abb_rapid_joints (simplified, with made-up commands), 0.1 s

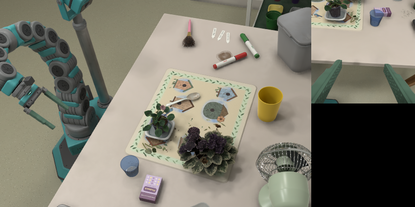R joints 34 -5 11 21 27 32 111, 370 -39 880, 54 54 -64, 71 -70 0, 80. Torso joints 138. Camera 1307 101 1894, -63 15 -76, 35 93 -11
MoveAbsJ [34.4,-5.4,11.2,21.5,26.8,32.2,110.9], v10, fine, tool0;
g_MoveTo 80.0;
Set_torso [138.1];

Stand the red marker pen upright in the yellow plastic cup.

MoveAbsJ [34.5,-5.5,11.3,21.8,26.5,31.9,110.5], v200, fine, tool0;
Set_torso [164.3];
